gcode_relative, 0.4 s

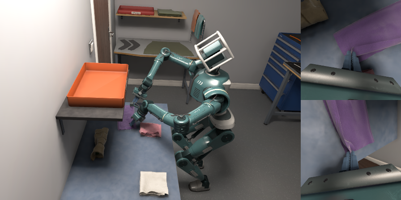R 572 -84 29, 49 9 -87, 87 -6 48, 2. L 573 173 29, 49 -7 -87, -50 -84 -22, 3. Base. Camera 528 1342 1028, -5 -83 -56, -100 2 6

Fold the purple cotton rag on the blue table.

T1 G91 G1 X-14.0 Y-0.1 Z-0.3 A0.0 B-4.8 C-0.2 S0.3
T2 G91 G1 X-13.3 Y0.5 Z-1.0 A2.1 B-2.8 C-4.1 S6.0
